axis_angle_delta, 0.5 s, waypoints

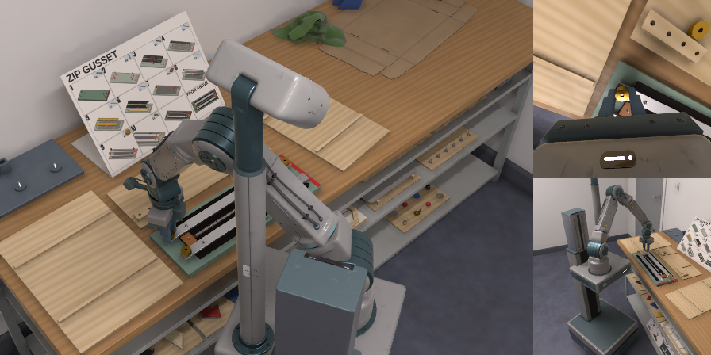R 137 447 44, 1 1 -100, 100 6 1, 24. Base. Camera -816 -141 1379, 65 23 -72, 34 -94 0

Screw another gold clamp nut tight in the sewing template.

position: -0.1 0.0 0.0; rotation: -0.08 -0.02 1.00 2.2; gripper: 3.8
base: 0.0 0.0 0.0
